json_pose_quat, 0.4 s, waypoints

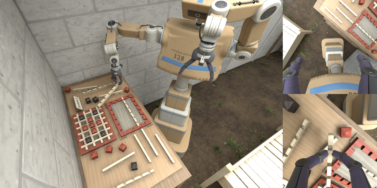R 207 -491 918, 1 0 -100, 10 99 1, 5, tips 0 -11 145, 0 11 145. L 343 51 1270, 0 0 -100, 0 -100 0, 126, tips 0 75 146, 0 -74 147. Base. Camera 952 -1 1718, -64 -24 -73, -37 93 1
{"right": {"position": [0.207, -0.491, 0.918], "rotation": [0.007, 0.052, 0.999, 0.002], "gripper": 0.005, "thumb": [0.000, -0.011, 0.145], "index": [0.000, 0.011, 0.145]}, "left": {"position": [0.343, 0.051, 1.270], "rotation": [0.001, -1.000, 0.000, 0.001], "gripper": 0.126, "thumb": [0.000, 0.075, 0.146], "index": [0.000, -0.074, 0.147]}, "base": [0.000, 0.000, 0.000]}

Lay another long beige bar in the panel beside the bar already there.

{"right": {"position": [0.266, -0.460, 0.919], "rotation": [0.014, -0.164, 0.986, 0.009], "gripper": 0.000, "thumb": [0.000, 0.014, 0.130], "index": [0.000, -0.025, 0.121]}}
